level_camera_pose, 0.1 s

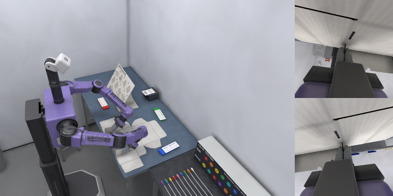R -121 1392 1134, -66 67 -35, 47 0 -88, 7. L -233 1391 1346, -66 67 -35, 47 0 -88, 7. Base. Camera 2222, 3 61 79, 100 -4 0
R470848534434567465547500412007 L442848586434567465547500412007 B500500500

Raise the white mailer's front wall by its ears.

R467845532457587477546499411007 L439845585457587477547500412006
